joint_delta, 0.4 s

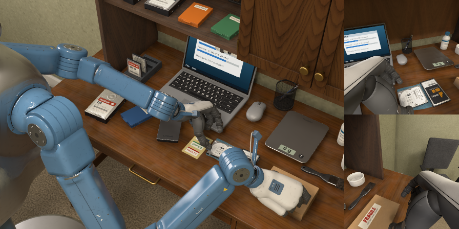R joints -10 27 51 122 16 -89 61, 463 -785 900, 47 4 -88, 7 -100 -1, 54, tips 21 15 177, 22 118 178, 9 62 105, -14 57 94, -30 56 85. L joints 60 -14 -88 85 16 -82 113, 577 -450 847, 6 -46 -89, -99 -11 -1, 45, tips 21 -21 176, 21 -113 178, 9 -62 106, -14 -57 94, -30 -56 85. Torso joints 353. Camera -465 -1047 2204, 56 42 -72, 58 -82 -3

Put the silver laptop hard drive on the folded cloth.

R500500500499499500500499t500500500i500501500m500500500r500500499l500500499 L507571509664517411515499t500500500i499500500m500500500r500500499l501500500
